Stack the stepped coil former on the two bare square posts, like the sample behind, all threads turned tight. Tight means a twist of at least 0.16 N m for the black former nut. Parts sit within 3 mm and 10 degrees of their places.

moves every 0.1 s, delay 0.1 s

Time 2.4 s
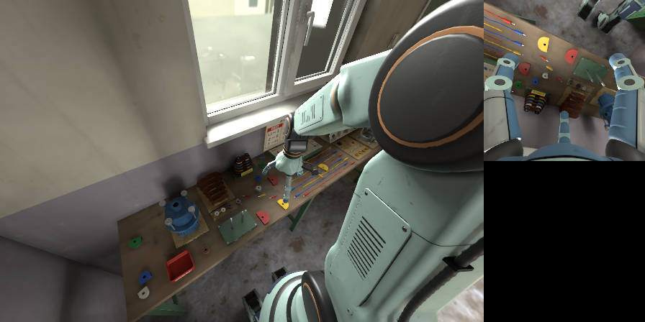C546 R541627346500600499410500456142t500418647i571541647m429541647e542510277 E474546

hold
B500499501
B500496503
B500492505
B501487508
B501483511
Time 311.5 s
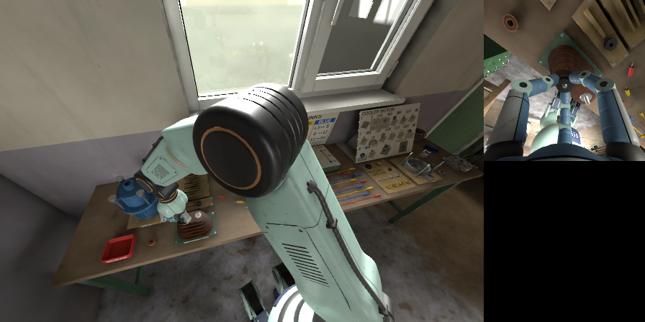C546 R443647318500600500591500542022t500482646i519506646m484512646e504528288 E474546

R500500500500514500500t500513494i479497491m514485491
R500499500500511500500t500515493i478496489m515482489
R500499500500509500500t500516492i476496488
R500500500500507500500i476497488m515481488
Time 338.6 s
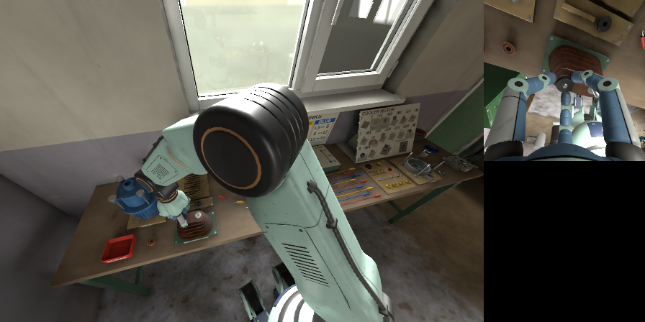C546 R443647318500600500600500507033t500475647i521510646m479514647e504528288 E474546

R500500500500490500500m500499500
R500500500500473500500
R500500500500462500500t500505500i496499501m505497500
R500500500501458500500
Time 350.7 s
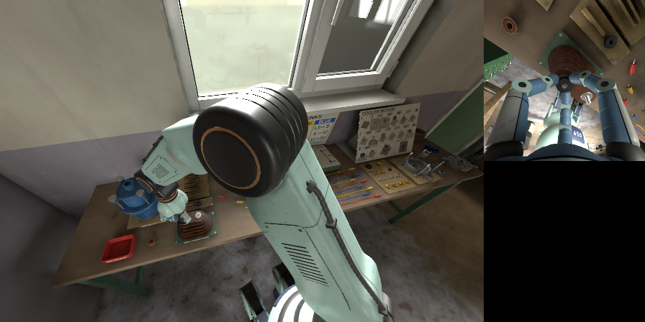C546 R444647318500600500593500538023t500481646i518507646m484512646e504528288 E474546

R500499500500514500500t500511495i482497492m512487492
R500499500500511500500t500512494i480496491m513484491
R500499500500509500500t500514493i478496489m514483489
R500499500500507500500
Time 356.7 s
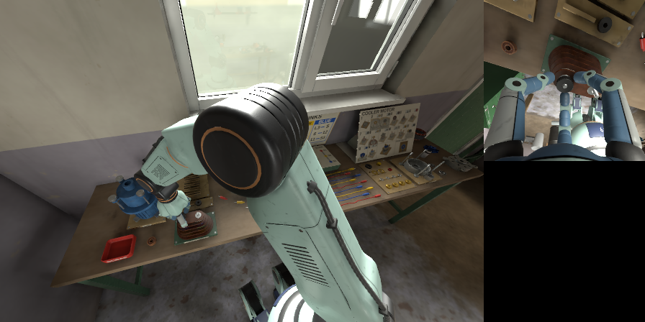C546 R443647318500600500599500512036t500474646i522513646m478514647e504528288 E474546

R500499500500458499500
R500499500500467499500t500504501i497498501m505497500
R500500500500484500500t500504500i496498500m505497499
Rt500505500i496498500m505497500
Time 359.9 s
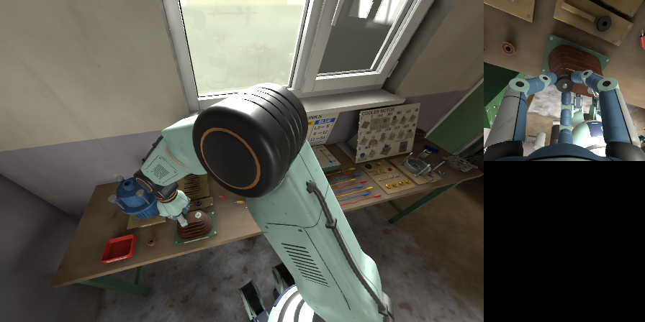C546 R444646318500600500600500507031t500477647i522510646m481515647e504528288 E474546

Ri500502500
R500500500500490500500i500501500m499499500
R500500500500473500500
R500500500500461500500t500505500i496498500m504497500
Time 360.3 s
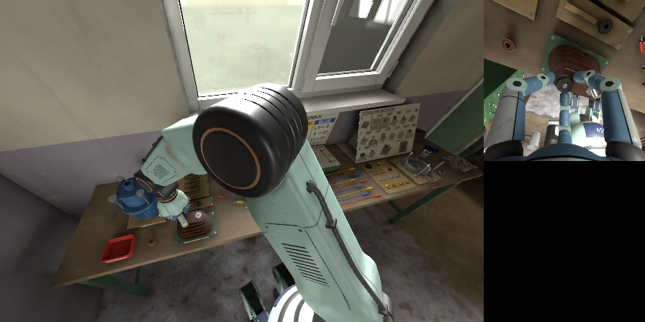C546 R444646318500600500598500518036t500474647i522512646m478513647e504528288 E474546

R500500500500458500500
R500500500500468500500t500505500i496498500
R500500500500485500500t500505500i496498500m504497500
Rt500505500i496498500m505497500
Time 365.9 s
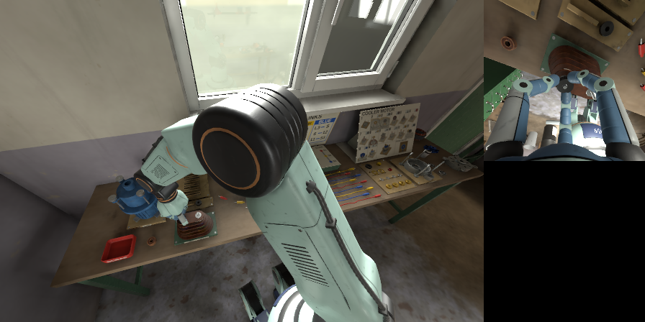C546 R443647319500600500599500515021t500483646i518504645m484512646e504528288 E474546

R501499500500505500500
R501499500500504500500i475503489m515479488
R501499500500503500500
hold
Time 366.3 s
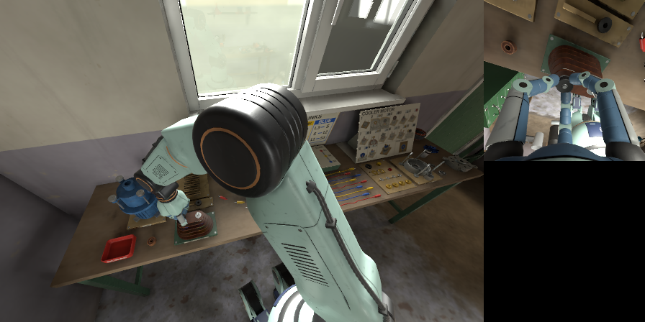C546 R444647319500600500600500509022t500482646i516509646m484512646e504528288 E474546

Ri478496489m515480488
R500500500
hold
Rt500512495i483496492m514489492
Rt500504499i494499498m504495498
Rt500499500i501501500m499500500
Rt500497500i502502500m497501500
R500500500t500495500i503503500m495502500
hold
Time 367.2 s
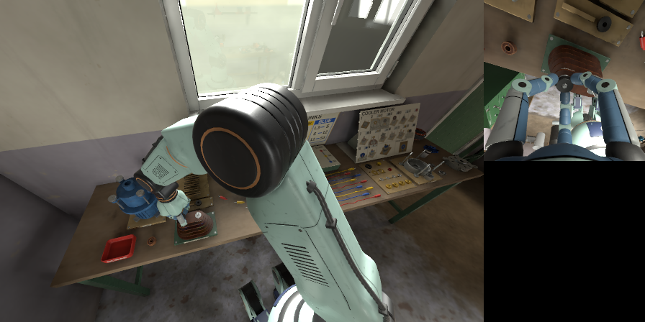C546 R443646319500600500600500507026t500480647i518510646m482512647e504528288 E474546

Rt500497500
Rt500498500i502501500
R500500500500497500500m499500500
R500500500500482500500t500499500
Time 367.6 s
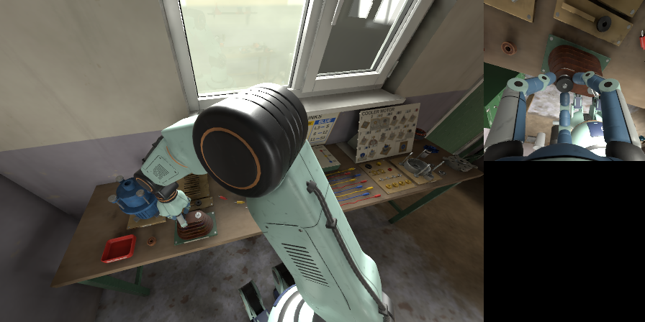C546 R443646319500600500600500507033t500476647i520513646m478513647e504528288 E474546

R500500500500466500500t500505500i497497500m504497500
R500500500500459500500
R500500500500461500500t500505500m504497500
R500500500500476500500t500505500i496498500m504497500
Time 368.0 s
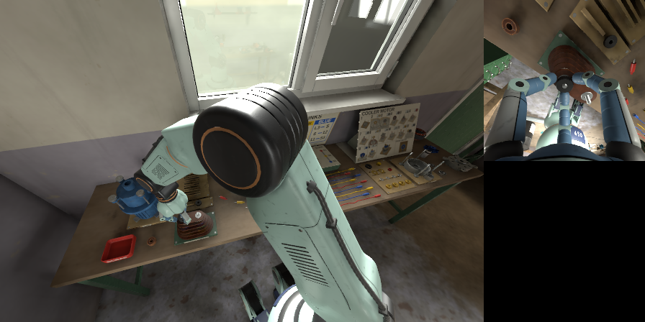C546 R443646318500600500588500548029t500478647i519511646m481512647e504528288 E474546

R500500500500491500500t500505500i496498500m501500500
Rt500500499i499499501
Rt500506497i493496497m509495496
R500500500500503500500t500511494i487492492m515491492
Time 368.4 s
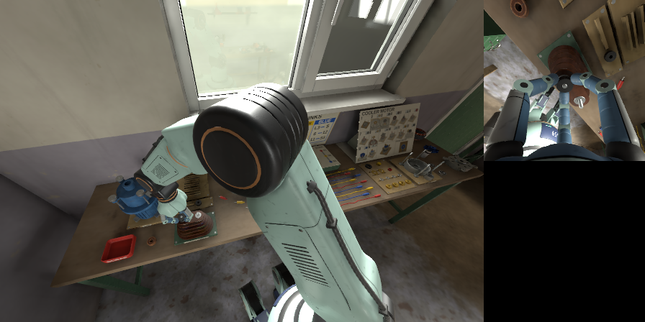C546 R443646318500600500575500566025t500481647i518510647m481511647e504528288 E474546

R500500500500514500500t500512495i486492492m516491492
R500500500500524500500
R500500500500526500500i486494493m514491493
R500500501500523500500t500513494i483495491m514487491
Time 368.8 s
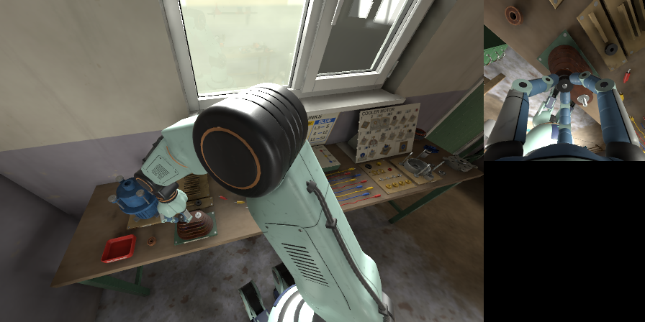C546 R444647318500600500587500550022t500482646i518507646m484512646e504528288 E474546

R500500501500518500500t500514493i480495490m514484490
R500499500500514500500t500516492i478496489m516481488
R500499500500511500500i478498489
R500499500500509500500i477499490m515480489
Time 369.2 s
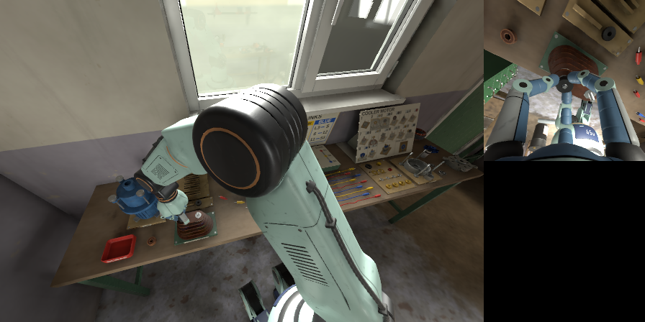C546 R443647318500600500597500524022t500482646i518504645m485513646e504528288 E474546

R501499500500508500500i476500489m516481488
R501499500500506500500
R501499500500505500500i475502489m516480488
R501499500500505500500
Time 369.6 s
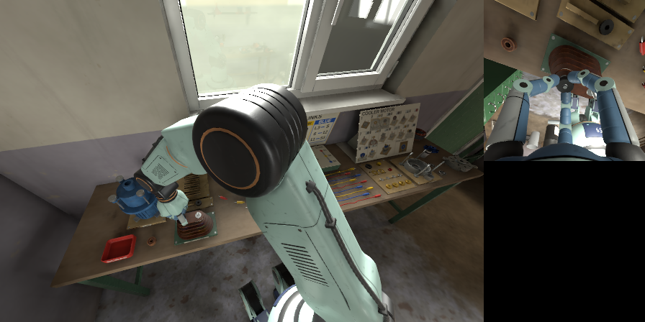C546 R443647318500600500599500513021t500483646i519504645m485512646e504528288 E474546

R501499500500504500500i474503489m515479488
R501500500501503500500
hold
Ri478496489m515480488
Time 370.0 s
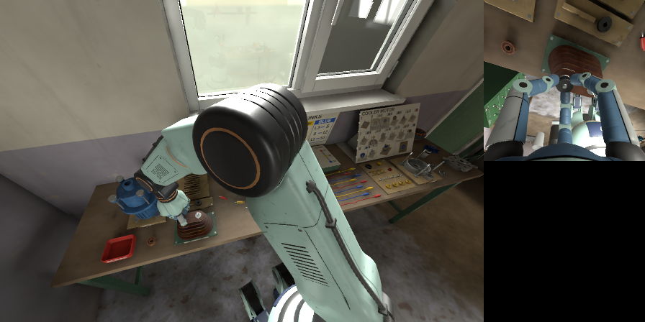C546 R443647319500600500600500508022t500482646i516510646m484511646e504528288 E474546

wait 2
Rt500508497i489497495m509491495
Rt500501500i499500500m501500500
Rt500498500i501501500m498501500
Rt500496500i503503500m496502500
Rt500494500i504504500m495502500
R500500500t500494500i504503500m495501500
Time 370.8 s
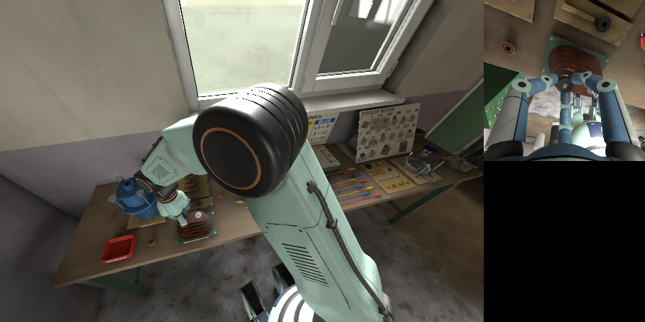C546 R444646319500600500600500507027t500479647i519510646m482512647e504528288 E474546

Rt500497500m497500500
Ri501500500
R500500500500491500500
R500500500500473500500
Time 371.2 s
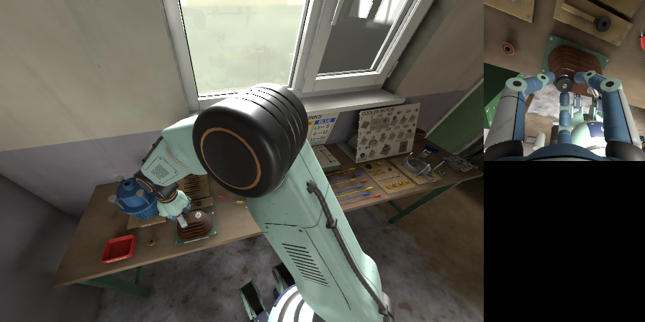C546 R444647319500600500600500507036t500474647i522513646m478513647e504528288 E474546

R500500500500461500500t500505500i497498500m504497500
R500500500500458500500
R500500500500468500500t500505500i497498500m504497500
R500500500500485500500t500505500i496498500m505498500
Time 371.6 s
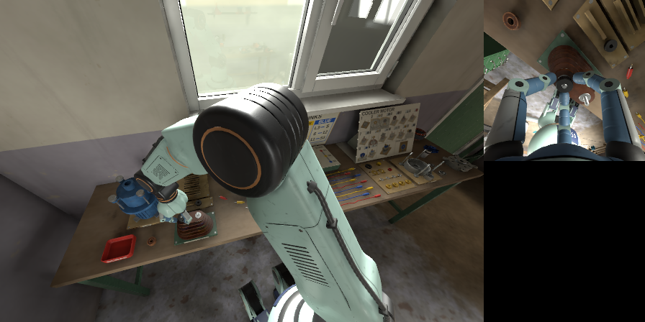C546 R444647318500600500584500555030t500478647i520512646m480511647e504528288 E474546

R500500500500496500500t500505500m505498500
Rt500500499i496498501m501500500
Rt500502499i499499500m503499499
R500500501500507500500t500508496i492495495m511494494
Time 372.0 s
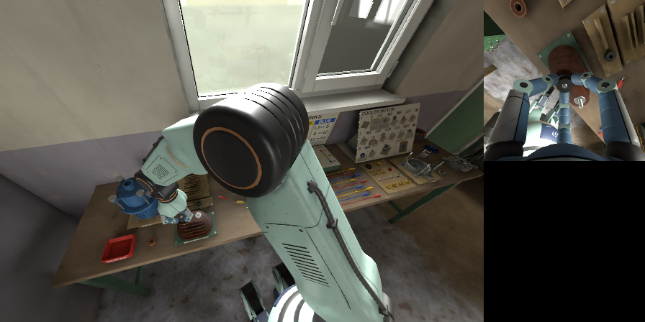C546 R444646318500600500575500566025t500481647i518511647m482510648e504528288 E474546

R500500500500520500500t500515494i485491491m518490490
R500500500500527500500t500513494i486493492m516491491
R500499501500525500500m514489492
R500499501500520500500t500514494i483495492m514486491
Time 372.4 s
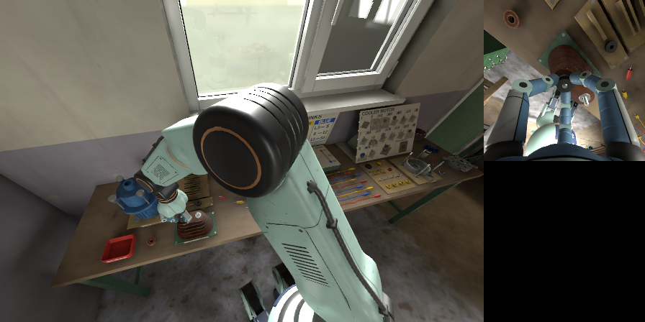C546 R444647318500600500589500545023t500482646i518507646m485512646e504528288 E474546

R500500500500516500500t500515493i480496491m515483490
R500499500500513500500t500517492i478497490m517481488
R500499500500510500500
R501499500500508500500i477498489m517481487
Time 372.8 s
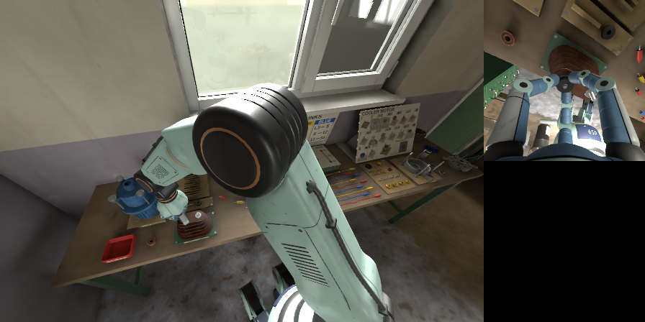C546 R443647318500600500598500521022t500483646i519505646m485512646e504528288 E474546

R501499500500506500500i476499489
R501500501500505500500m516480488
R501499501500505500500
R500499500500505500500
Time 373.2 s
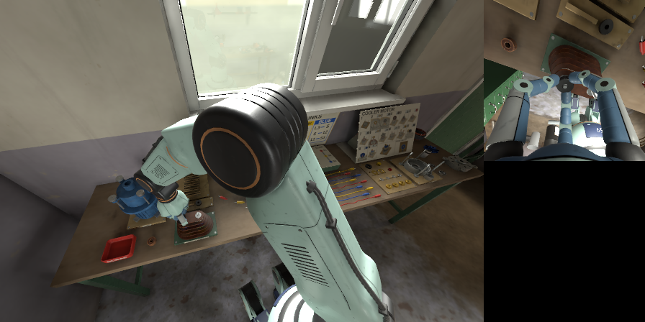C546 R444647318500600500599500512021t500483646i518507646m485512646e504528288 E474546

Ri477498489m515479488
R501500500500502500500
hold
hold
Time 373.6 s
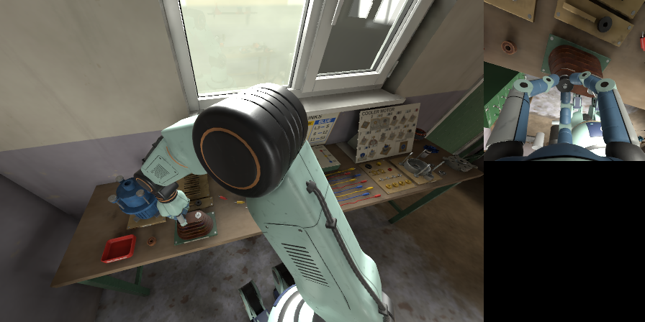C546 R443647318500600500600500508021t500482646i517508646m485511646e504528288 E474546

Rt500508496i489497495m509491495
Rt500501500i500499500m501500500
Rt500498500i502501500m498501500
R500500501t500496500i503503500m496502500
R500500501500501500500t500494500i504505500m494502500
Rt500494500m494501500
Rt500496500i501502501m497500500
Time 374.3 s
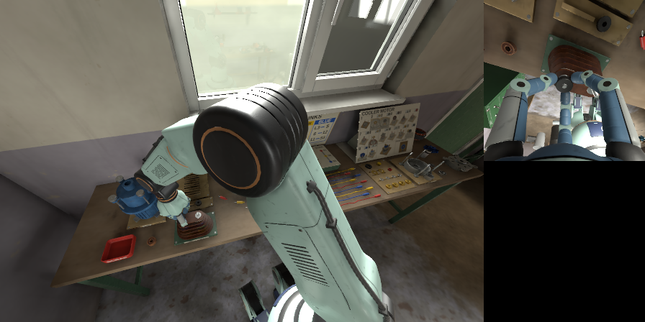C546 R444646319500600500600500507030t500477647i521510646m481513647e504528288 E474546

Rt500499500
R500500500500490500500
R500500500500473500500
R500500500500462500500t500506500i495498500m504497500
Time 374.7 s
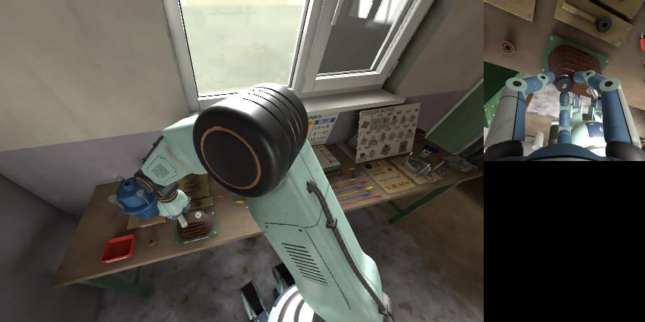C546 R444646319500600500599500513036t500474647i522512647m478513647e504528288 E474546

R500500500500458500500
R500500500500467500500t500506500i495497500m504497500
R500500500500484500500t500506500i495497500m505497500
Rt500501500i495497500
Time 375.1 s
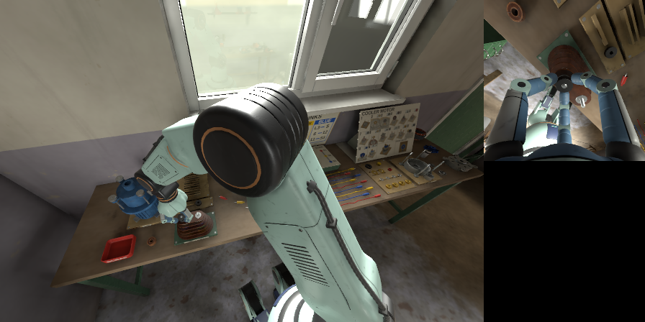C546 R444646319500600500578500563026t500479647i518510647m481511647e504528288 E474546

Rt500504498i495497498m504498498
Rt500510495i488493493m512494494
R500500500500507500500t500517492i481489488m519490489
R500500500500520500500t500517491i480488487m520489488
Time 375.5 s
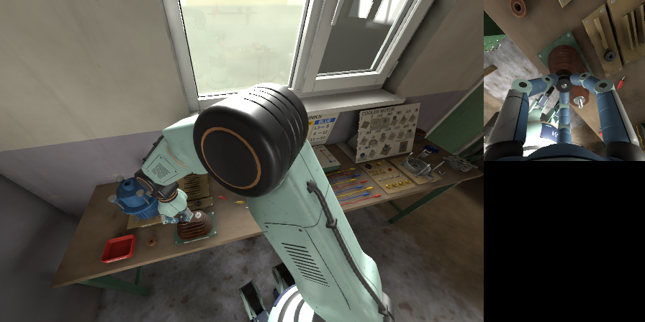C546 R444646319500600500576500565023t500481647i516509647m483510647e504528288 E474546

R500500500500526500500
R500499500500525500500i479491488m517487489
R500499500500521500500t500516492i478493488m516484489
R500499500500516500500t500513494i480497491m512484491
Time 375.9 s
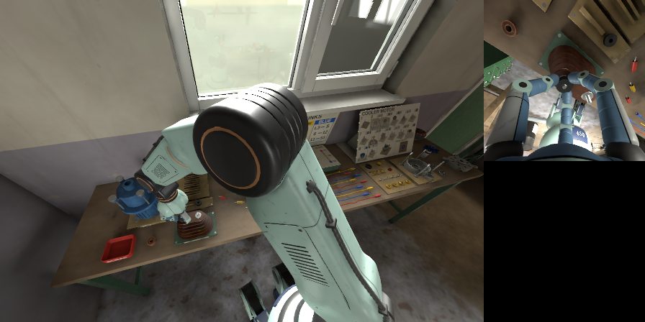C546 R444647319500600500594500534022t500482646i517505646m486514646e504528288 E474546

R500499500500512500500t500515493i478497489m513481489
R500499499500510500500i476498488m513479488
R500499499500509500500m513478488
R500499500500507500500i475499488m513477488
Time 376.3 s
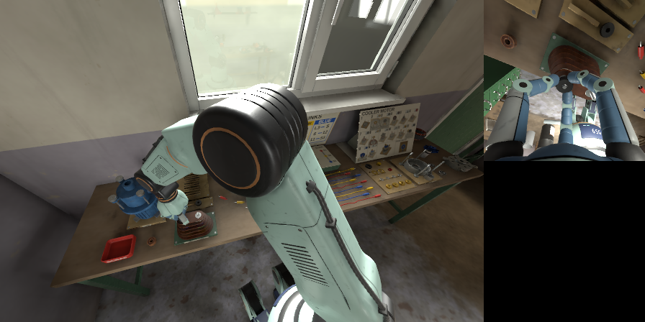C546 R443647318500600500599500517022t500482646i518504646m486514646e504528288 E474546

R501499500500505500500
R501500500500505500500i474500488m515481489
R500500500500504500500
R500499500500503500500
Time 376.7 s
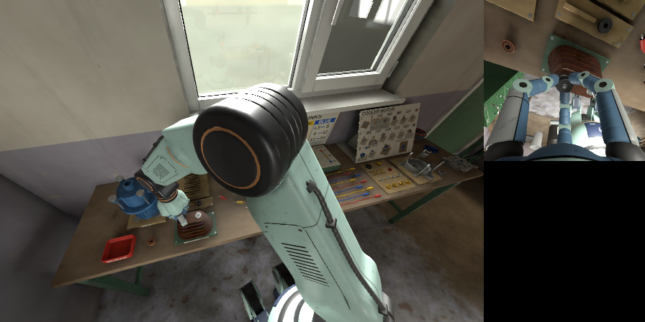C546 R444647319500600500600500510021t500482646i517507646m484510646e504528288 E474546

R500500499500503500500
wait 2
R500500500t500512495i483494492m514489492
Rt500504499i493499498m504495498
Rt500499500i501501500m499500500
Rt500497500i502502500m497501500
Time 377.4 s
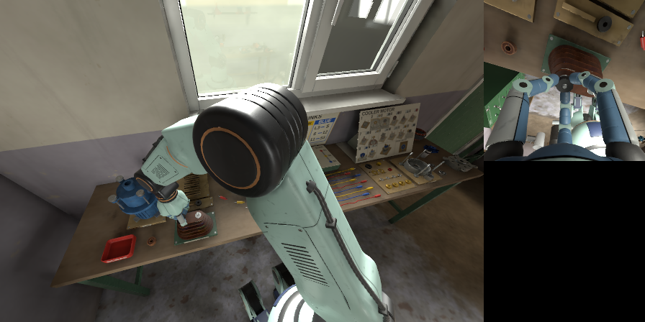C546 R443646319500600500600500507023t500481647i518508647m484511646e504528288 E474546

R500500500t500495500i503503500m495502500
Rt500491500i506506500m492503500
Rt500493500m494502500
Rt500496500i503503500
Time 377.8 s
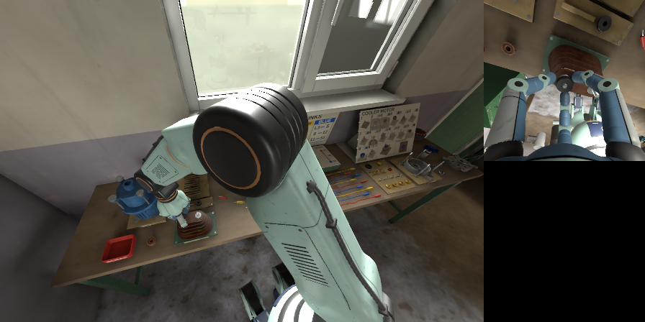C546 R444646318500600500600500507036t500474647i522512647m478514646e504528288 E474546

Rm499500500
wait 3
R500500500500486500500
R500500500501472500500
R500500500501467500500
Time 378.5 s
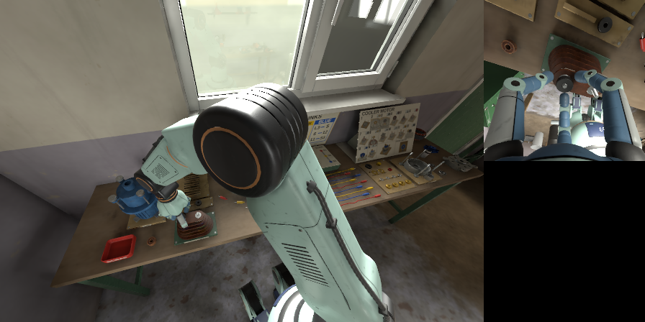C546 R444646318500600500599500515040t500472647i524513647m476514646e504528288 E474546

R500500500500469500500t500506500i495498500m504498500
R500500500500480500500
Rt500506500i495497500m504498500
Rt500506500i495497500m504498500
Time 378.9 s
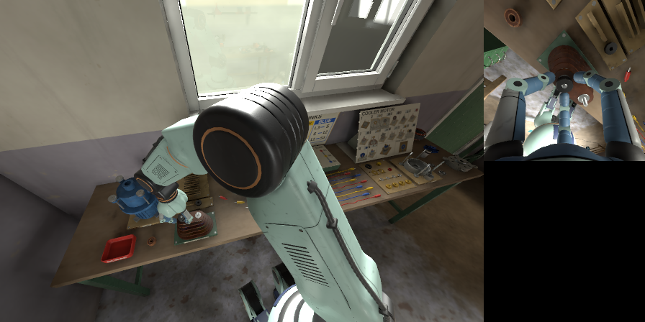C546 R444646318500600500584500554034t500476647i521512647m478513646e504528288 E474546

Rt500505500i495497500m504498500
Rt500506500i495497500m504497500
Rt500500499i499499499m504497500
Rt500511495i487492493m511493494
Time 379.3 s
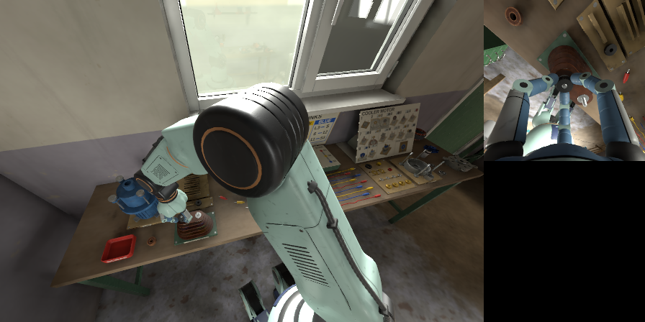C546 R443646318500600500584500555025t500480647i518510648m482511647e504528288 E474546

Rt500520489i475486484m523487486
Rt500522489i473485483m524486484
R500500500500501500500i474486483
R500500500500509500500t500523488i472485481m525484483
R500499500500517500500t500525486i469483478m528482480
R500499500499519500500t500526485i468484476m528480478
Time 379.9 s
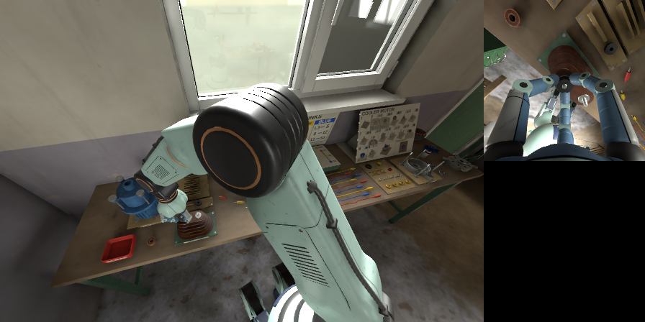C546 R443647318500600500587500550022t500482646i517508646m484511646e504528288 E474546

R501500500499518500500i467485476
R501499500500515500500i466487477m527477478
R500499500500514500500
R500499500500512500500i465491477m526477478
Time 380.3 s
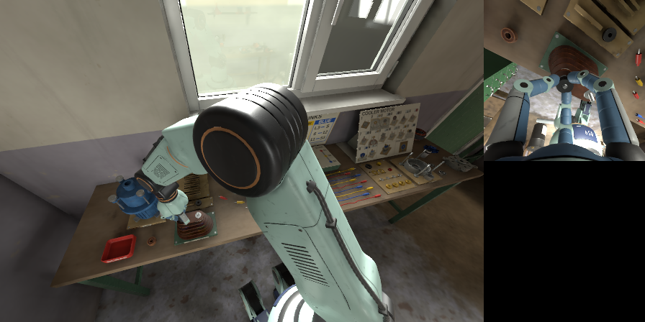C546 R444647318500600500597500526021t500483646i518504646m485513646e504528288 E474546

R501499500500510500500
R501499500500508500500i464493477m524474478
R501499500500507500500i463494477m524473478
R501499500500506500500i462495477m523472478
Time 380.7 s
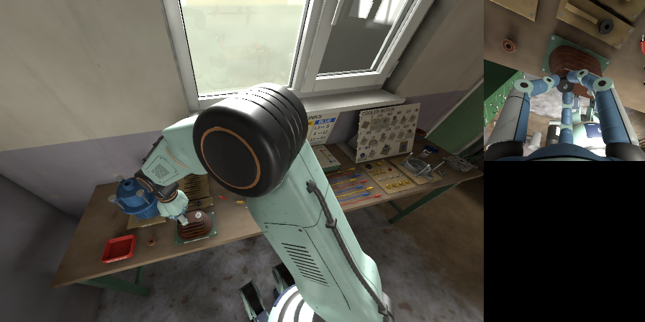C546 R443647318500600500599500510021t500483646i518503646m486514645e504528288 E474546

R501499500500505500500
R501499500500504500500i462497477m523471478
R501499500500503500500
Rt501525485i461497476m522470477
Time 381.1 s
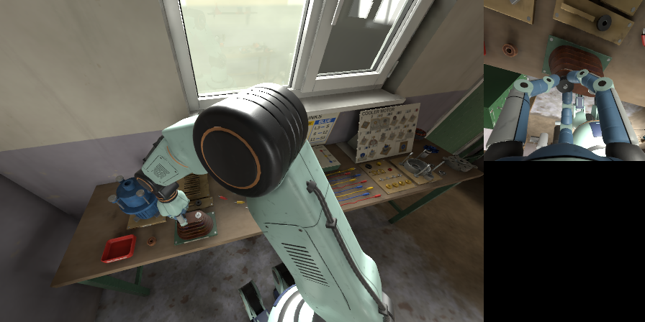C546 R443647318500600500600500504021t500483646i518504646m486514645e504528288 E474546

hold
Rt501525485i463496477m522469477
R501499499500501499500
hold
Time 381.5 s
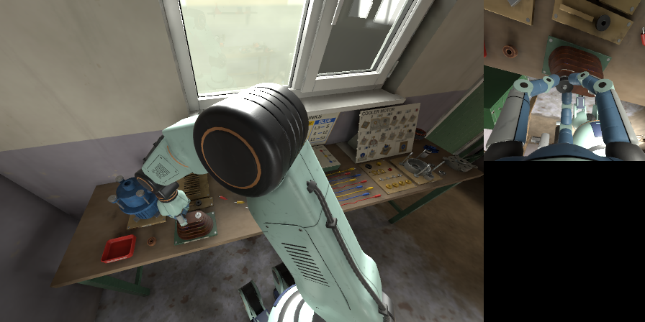C546 R443647319500600500600500503020t500483646i515507646m485514646e504528288 E474546

R500500498500501500500
Rt501525485i466494478m523468476
hold
R500499497500501500500t501526484i465493477m525467475
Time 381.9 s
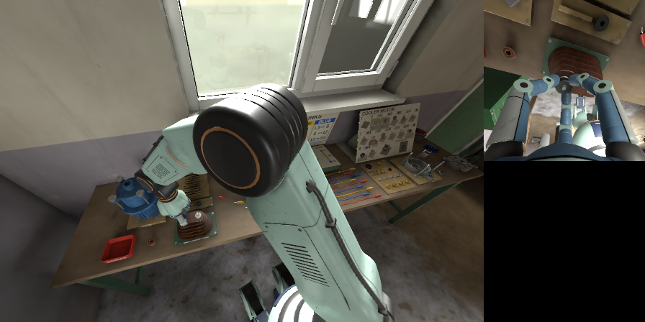C546 R443647319500600500600500502020t500483646i514508646m484513646e504528288 E474546

R500499497500505500500t501527483i464493476m526467473
R500500497500509500500t501528483
R500500497500510500500t501528482m526466472
R500499497499510500500
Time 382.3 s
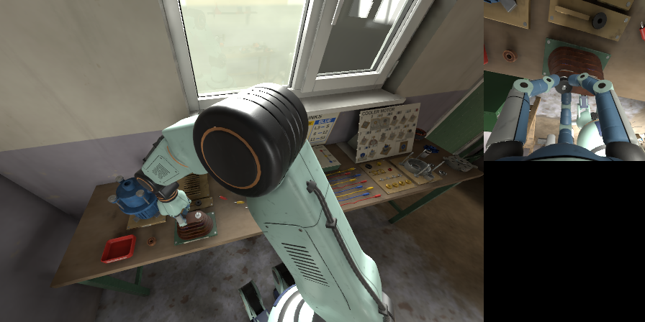C546 R443647319500600501600500494020t500483646i514507646m484513646e504528288 E474546

R500499497499509500500
R500500497500508500500t501528483i464496477m525464472
R500499497500507500500t501528483
R500499497500505500500t501528482i464497477
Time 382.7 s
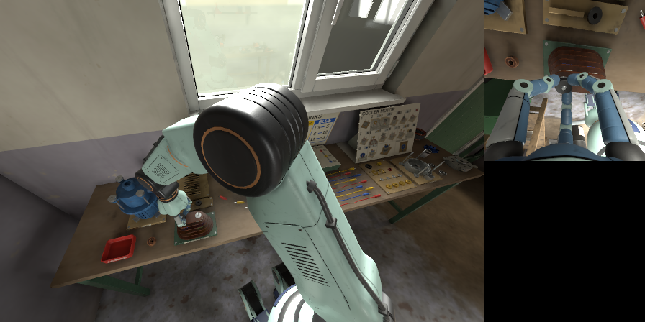C546 R444647319500600500599500483020t500483646i514506645m485514646e504528288 E474546

Rt501528482i464498477m524462471
Rt501528482
Rt501528483i464499478
Rt501527483i464500478m523461471
Rt501521488i471498484m521468478
Rt500508497i491498496m509490495
Rt500499500i501500500m499500500
R499500497500502500500t500497500i502502500m497501500
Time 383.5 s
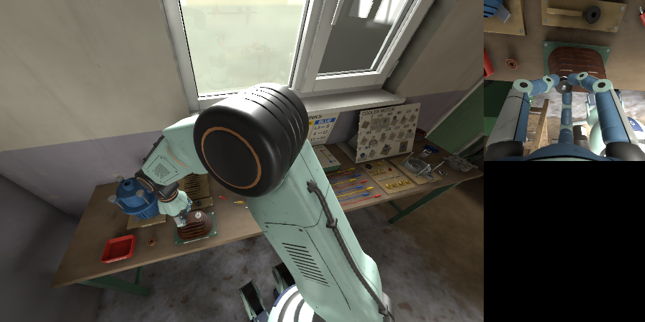C546 R444647319500600500598500481021t500482646i515505646m485515646e504528288 E474546

Rt500496499i502504499m494501500
Rt500491500i507508500m490502501
Ri507509500m492500501
Ri506509501m496498501
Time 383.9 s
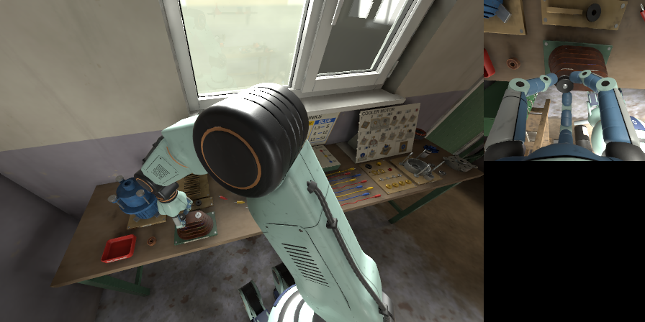C546 R443647319500600501598500479031t500477646i520508646m480517646e504528288 E474546

Ri502503500
Rm500498500
Ri499499500
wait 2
R501494502500499500500
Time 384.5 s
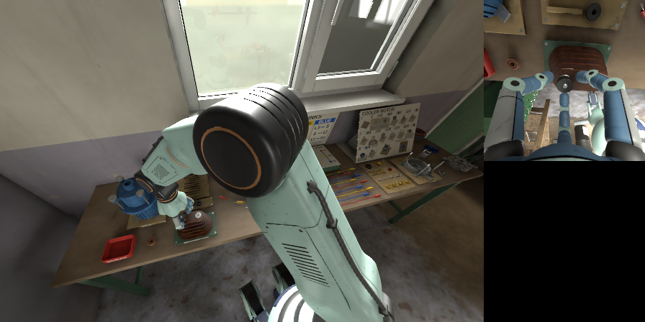C546 R443647319500600500598500479041t500472647i525515646m476514647e504528288 E474546

R501489505500497500500
R503487512500490500500
R504489519500482500500
R504495523500472499500
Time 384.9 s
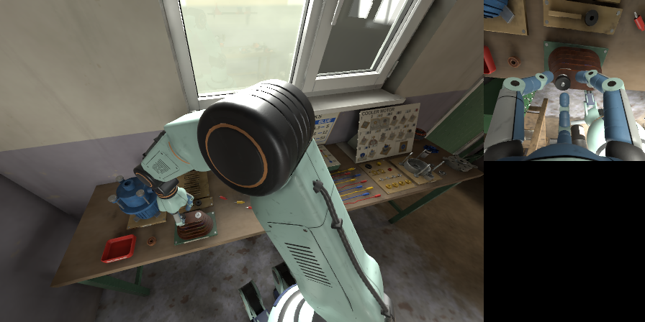C546 R444643321500600500599500486041t500472647i524514646m476514647e506527288 E474546

R504503525500465499500
R504512524500462500500
R504518522500462500500
R504523521501462500500
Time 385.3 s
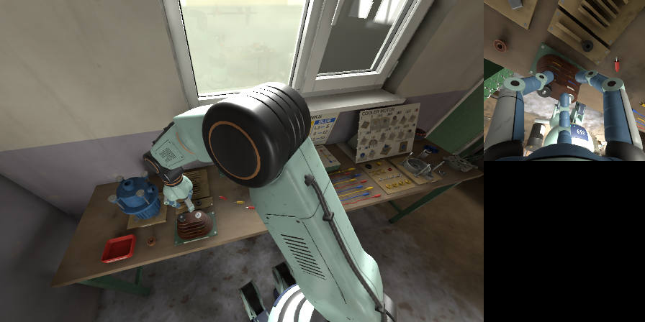C546 R446644332500600500594500535041t500472647i524514646m476514647e505530292 E474546

R504526521501461500500
R504527521501461500500
R504526521501461500500
R503524518500465500500
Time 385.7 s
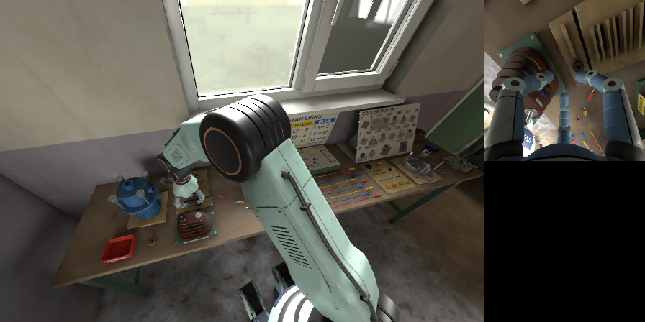C546 R448655341500600500559500581041t500472647i524514646m476514647e502537299 E474546

R503522516500470500500
R502516510501479500500
R501510505501489500500
R500505502500496500500
